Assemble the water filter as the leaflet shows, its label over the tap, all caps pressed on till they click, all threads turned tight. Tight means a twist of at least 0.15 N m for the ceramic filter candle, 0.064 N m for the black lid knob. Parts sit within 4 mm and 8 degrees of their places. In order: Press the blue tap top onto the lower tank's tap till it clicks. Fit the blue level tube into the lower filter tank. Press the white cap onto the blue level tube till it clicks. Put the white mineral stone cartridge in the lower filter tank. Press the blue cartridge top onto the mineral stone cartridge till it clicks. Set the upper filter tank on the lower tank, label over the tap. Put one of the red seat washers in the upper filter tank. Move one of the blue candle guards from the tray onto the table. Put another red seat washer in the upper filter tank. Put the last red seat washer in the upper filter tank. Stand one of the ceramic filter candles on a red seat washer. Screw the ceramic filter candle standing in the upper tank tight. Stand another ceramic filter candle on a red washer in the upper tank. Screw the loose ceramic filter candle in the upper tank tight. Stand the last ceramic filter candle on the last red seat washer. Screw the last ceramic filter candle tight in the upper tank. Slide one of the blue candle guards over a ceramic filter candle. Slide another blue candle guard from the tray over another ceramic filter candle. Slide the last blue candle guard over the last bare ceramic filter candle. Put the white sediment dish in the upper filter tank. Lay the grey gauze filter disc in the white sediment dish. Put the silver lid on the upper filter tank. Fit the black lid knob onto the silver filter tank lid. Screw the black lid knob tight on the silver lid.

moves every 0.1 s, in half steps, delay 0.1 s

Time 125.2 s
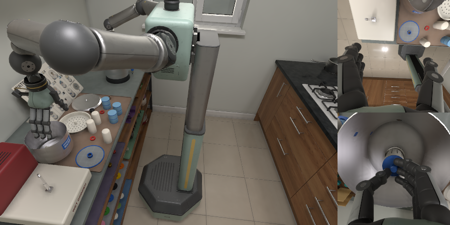C541 R395685620498600507516507402009t500486645i523509646m500513647r477508646e460575603 L397624383500600500512500599126t500576645i523426647m500426647r477426647e456537341

R502518499i500501500r500501500
R504524499t500503499m500496499
R506528498t500505498
R507532500t500508497i500501500m500496500r500499500
R506532501t500512496i500499500m500495499r500498499
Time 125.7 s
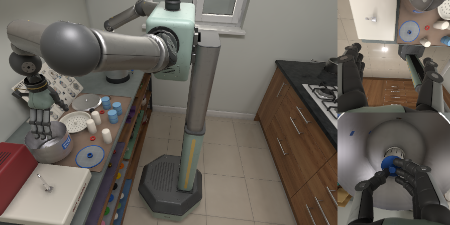C541 R395687619497600507516508402010t500483645i523508645m500511645r477508646e459577602 L398625382500600500512500599126t500576645i523426647m500426647r477426647e456536341

Rt500517493i500496499m500492498r500495498
Rt500522490i500494498m500490497r500493497
Rt500523490i500494498m500489497r500494497
Rt500519492m500491498
Rt500507497i500501500m500496499r500501500
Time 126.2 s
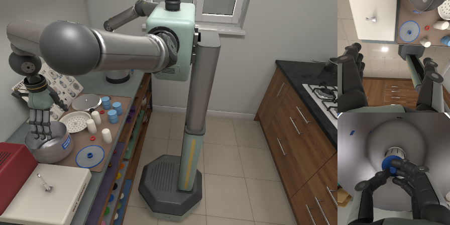C541 R395687620498600508516508402007t500486644i523503643m500511644r477502643e458577602 L397625383500600500512500599126t500576645i523426647m500426647r477426647e455536341

Rt500499500i500504501m500499500r500504502
Rt500498500m500500501
Rt500498501i500504501m500501501r500504501
Rt500498501
Rt500497502i500506502m500504502r500505501
Rt500492502i500513502m500510503r500511502
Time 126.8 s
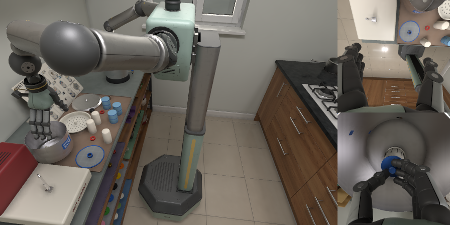C541 R395688620498600508516508402008t500484643i523504643m500510643r477505644e458578602 L397625382500600500512500599126t500576645i523426647m500426647r477426647e455536341

Rt500490502i500519503m500514503r500517502
Rt500488503i500522504m500516504r500520503
Rt500486504i500522505m500518505r500521504
Rt500485504i500523505m500520506r500508502
R507524500t500484505i500523506m500521507r500499501
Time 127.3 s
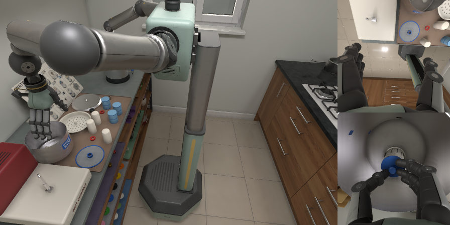C541 R395688620498600508516508402014t500481642i523513642m500513642r477526647e458578602 L397625383500600500512500599126t500576645i523426647m500426647r477426647e455536341

R507518500t500493503i500513505m500512505r500497500
R507508500t500498501i500508504m500508504r500499500e500496500
R507488500t500510497i500501502m500501501r500496498
R507466500t500519493i500495500m500496500r500492497
R506456501t500521492i500491498m500492498r500491497
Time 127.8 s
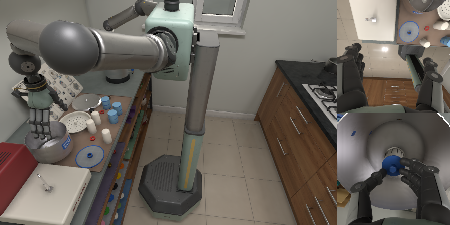C541 R395685620499600507517507402022t500479644i523521646m500519646r477522646e459576602 L397625383500600500512500599126t500576645i523426647m500426647r477426647e455537341

R506464498t500496502i500501501m500503501r500500501
R505480497i500505502
R502492499m500507502
hold
hold
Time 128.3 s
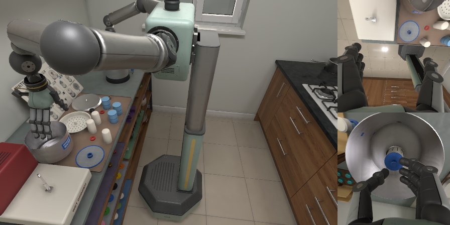C541 R395679620498600507516507402022t500480644i523520647m500520646r477520646e461572604 L397624383500600500512500599126t500576645i523426647m500426647r477426647e456537341

hold
hold
Rt500499500
R506498498
R504498499
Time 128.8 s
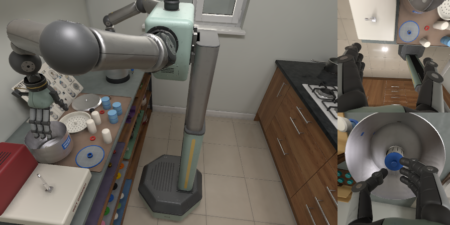C541 R396679620498600507516507402025t500478645i523521647m500520646r477520646e461572604 L397624383500600500512500599126t500576645i523426647m500426647r477426647e456537341

hold
hold
hold
R507490493
R512478486
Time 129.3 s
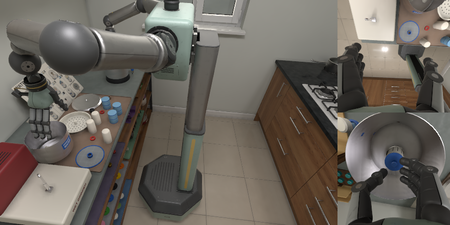C541 R396679620498600507516507402025t500478645i523521647m500520646r477520646e462572604 L397624383500600500512500599126t500576645i523426647m500426647r477426647e456537341

R520460473498500501500
R527442461497500500500
R535428453
R539418445497500500500
R540416442496500498500e533466511
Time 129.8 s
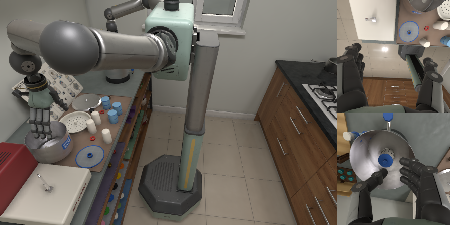C541 R402665610498600505516506402025t500477645i523521647m500520646r477520646e470567609 L397624383500600500512500599126t500576645i523426647m500426647r477426647e456537341

R540414442e527462508
R540416442498500497500e526462506
R540416442e524456503
R538416443496500498500e518452497
R538416443e518444494
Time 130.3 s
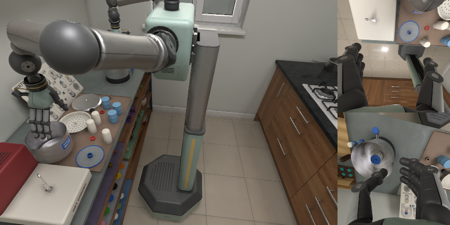C541 R412642594498600503517503401025t500477645i523521647m500520646r477520646e481557612 L397625383500600500512500599126t500576645i523426647m500426647r477426647e456537341

R539426451498500497500e512440489
R534436459497500495500e511444487
R524454471e507458490
R514472482e501474492
R507488493e497486495
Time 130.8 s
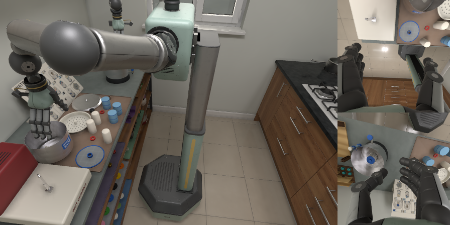C541 R420625583500600501517501401025t500477645i523521647m500521646r477520646e486544610 L397624383500600500512500599126t500576645i523426647m500426647r477426647e456537341

hold
hold
hold
hold
R503498498
L503500500500498500500t500496500i500504500m500504500r500504500
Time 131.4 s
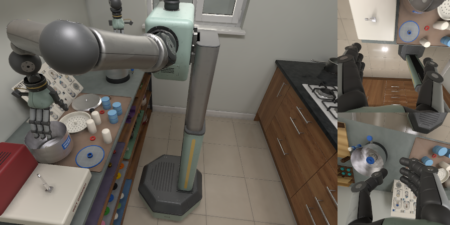C541 R421625582500600500517500401025t500477645i523521647m500521646r477520646e486542610 L397625383500600500512500599126t500576645i523426647m500426647r477426647e456537341

L500504503500496500500t500493500i500507500m500507500r500507500
L496510508503490500500t500490500i500510500m500510500r500510500
L494518512503484500500t500489500i500510500m500510500r500510500
L490524514504480499500t500490500i500510500m500510500r500510500e480520502
L488530518506476501500t500492500i500511500m500511500r500511500e477528502
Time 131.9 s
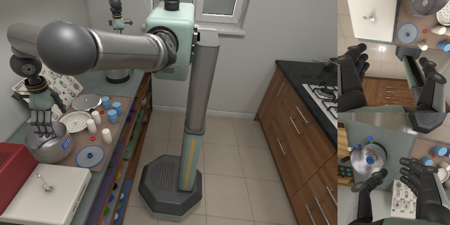C541 R421625582500600500517500401025t500477645i523521647m500521646r477520646e486542610 L395628385500600501503499600109t500564645i523438647m500438647r477438647e454537342

L487532519506472501500t500494500i500511500m500511500r500511500e478524503
L487532519506472501500t500494500i500511500m500511500r500511500e478524503
L488532521506472501500t500494500i500511500m500511500r500511500e480526502
L488532521505472504500t500493499i500511500m500511500r500511500e481526504
L485532520505472504500t500492499i500511500m500511500r500511500e482526503
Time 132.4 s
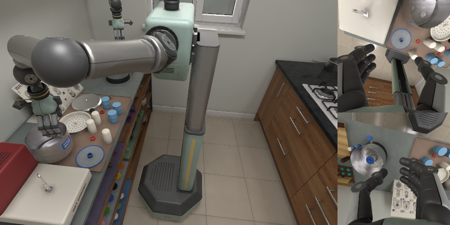C541 R421625582500600500517500401025t500477645i523521647m500521646r477520646e486542610 L391637391499600506477494597084t500555646i523454647m500454647r477454647e448544342

L487532519507472503500t500491500i500512500m500512500r500512500e482524506
L488532521507472503500t500490500i500512500m500512500r500512500e483524504
L488532521505472504500t500490500i500512500m500512500r500512500e482528506
L487532519505472504500t500490500i500505500m500505500r500505500e483528504
L487532519505472504500t500490500i500505500m500505500r500505500
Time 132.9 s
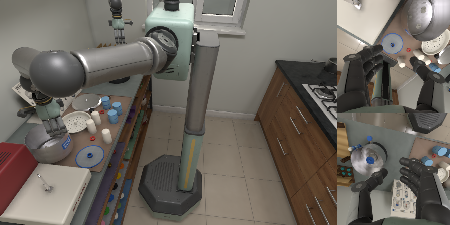C541 R421625582500600500517500401025t500477645i523521647m500521646r477520646e486542610 L387646397494599510452488587055t500543645i523471647m500471647r477471647e444551343

L488532521503472505500t500489500
L488532521503472505500t500488500e483526507
L488532521505472504500t500492499i500505499m500505499r500505499e485526506
L488532521505472504500t500499500i500501500m500501500r500501500e483520510
L488532521503474505500t500498500
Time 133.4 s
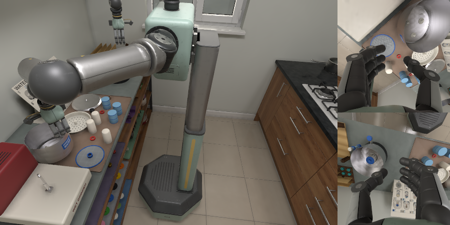C541 R421625582500600500517500401025t500477645i523521647m500521646r477520646e486542610 L382656403488599512431483570037t500530645i523475647m500475647r477475647e440558344

L488532521503472505500t500498500
L488532521503472505500i500499500m500499500r500499500
L488532521503472505500
L488532521502472506500
L488532521502474506500
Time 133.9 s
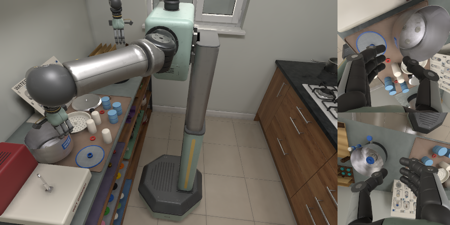C541 R421625582500600500517500401025t500477645i523521647m500521646r477520646e486542610 L378665409481598511415478549037t500528645i523474647m500474647r477474647e435562348

L486532522502472506500
L485532520502472506500
L488530521502474506500
L490526517502478506500
L492518513501482504500
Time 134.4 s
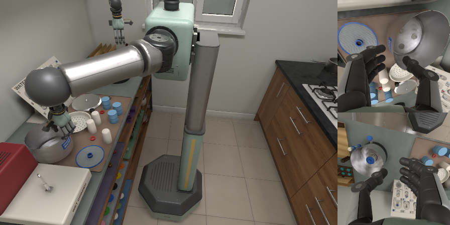C541 R421625582500600500517500401025t500477645i523521647m500521646r477520646e486542610 L374674415474596507407474525037t500528645i523474647m500474647r477474647e428567354

L497512507501488502500
L500506503501494502500
hold
L502498499
hold
hold
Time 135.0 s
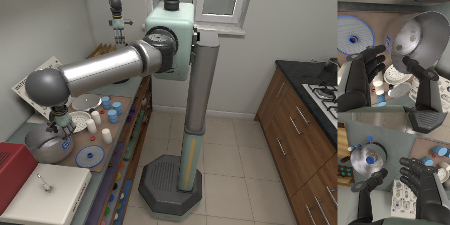C541 R421625582500600500517500401025t500477645i523521647m500521646r477520646e487542610 L372677417472596505406472517037t500528645i523474647m500474647r477474647e426570357

hold
hold
L502500496
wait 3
L502508499
L502522499
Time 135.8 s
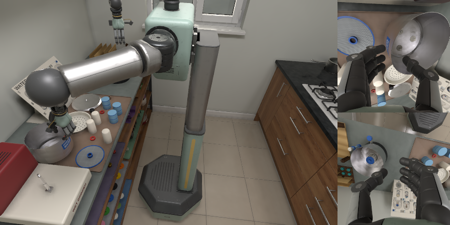C541 R421625582500600500517500401025t500477645i523521647m500521646r477520646e486542610 L372677416472596505406472518037t500528645i523474647m500474647r477474647e426570357

L502544499e488516514
L501562502
L501574502
L501574502
L503564500
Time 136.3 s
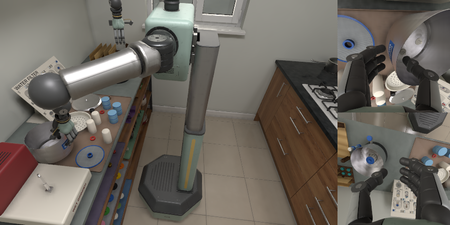C541 R421625582500600500517500401025t500477645i523521647m500521646r477520646e487542610 L372691416473596505406472518037t500528645i523474647m500474647r477474647e423576360

L504548499
L504532499
L502516499
L502506499
hold
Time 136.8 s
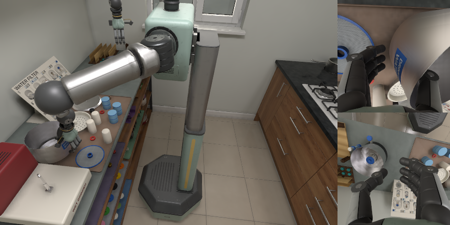C541 R421625582500600500517500401025t500477645i523521647m500521646r477520646e487542610 L372703417472596505406472518037t500528645i523474647m500474647r477474647e422583364

hold
Lt500498500i500502500m500502500r500502500
Lt500495500i500505500m500505500r500505500
Lt500495500i500505500m500505500r500505500
Lt500495500i500505500m500505500r500505500
Lt500495500i500505500m500505500r500505500
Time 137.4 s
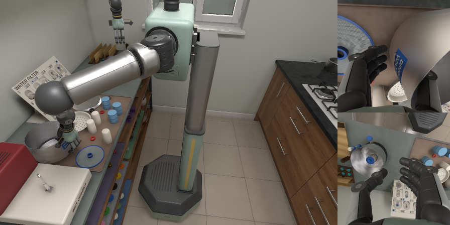C541 R421625582500600500517500401025t500477645i523521647m500521646r477520646e487542610 L372703417472596505406472518029t500524645i523478647m500478647r477478647e422584364

L502498499t500495500i500505500m500505500r500505500
Lt500495500i500505500m500505500r500505500
Lt500495500i500505500m500505500r500505500
Lt500495500i500505500m500505500r500505500
Lt500495500i500505500m500505500r500505500
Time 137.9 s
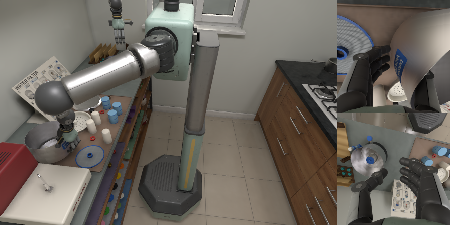C541 R421625582500600500517500401025t500477645i523521647m500521646r477520646e487542610 L372703417472596505406472517015t500518645i523485647m500485647r477485647e422584364

Lt500495500i500506500m500506500r500506500
Lt500495500i500506500m500506500r500506500
Lt500495500i500506500m500506500r500506500
Lt500495500i500505500m500505500r500505500
Lt500495498i500503499m500503499r500503499
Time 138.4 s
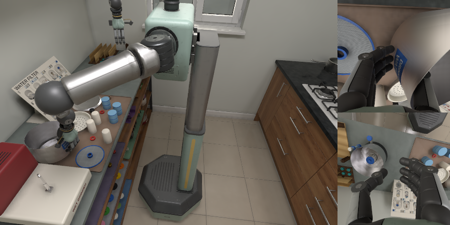C541 R421625582500600500517500401025t500477645i523521647m500521646r477520646e487542610 L372703417472596505406472517002t500512645i523493647m500493647r477493647e422584364

Lt500483491i500508495m500509495r500508495
Lt500473483i500513492m500515491r500513492
Lt500471480i500514492m500517490r500514492
Lt500471481i500514493m500518491
Lm500517492r500513494
hold
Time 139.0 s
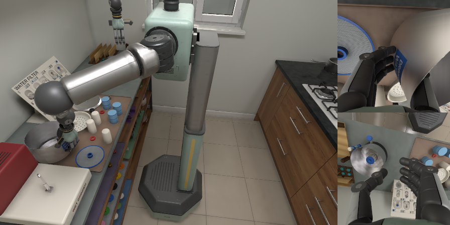C541 R421625582500600500517500401025t500477645i523521647m500521646r477520646e487542610 L372704417473596505406472517000t500509644i523496645m500494646r477497645e422584364

hold
L504488499
L504478499500500503500
L500460500
L500444500
L500430500e507460483
